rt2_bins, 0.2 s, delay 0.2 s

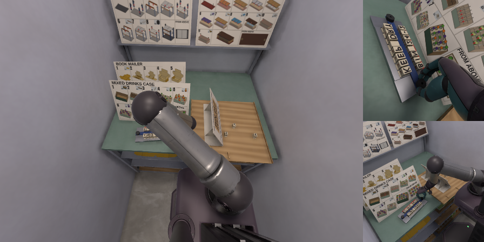R 444 231 47, 0 2 -100, 70 71 2, 20, tips 14 28 124, 24 62 125, 6 64 125, -10 43 56, -22 42 51. Base. Head 3 57. Camera 11 159 842, 54 2 -84, 5 -100 0

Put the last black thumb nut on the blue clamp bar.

0 128 128 128 128 128 128 243 129 133 126 128 126 127 128 126 127 128 128 128 128 128 128 128 128 128 128 128
